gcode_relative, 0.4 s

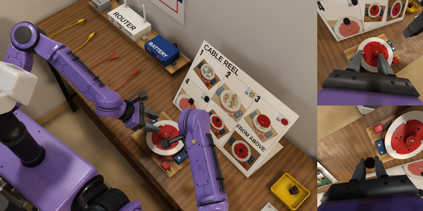R 386 -311 113, 0 -1 -100, 43 90 -1, 28. L 412 -137 111, 45 -52 -72, -76 -65 0, 45. Camera -13 -525 1089, 42 36 -83, 60 -80 -4

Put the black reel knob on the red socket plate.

T1 G91 G1 X20.8 Y90.4 Z-4.7 A0.0 B0.0 C24.9 S18.8
T2 G91 G1 X43.0 Y91.6 Z18.1 A0.1 B0.3 C8.2 S47.7
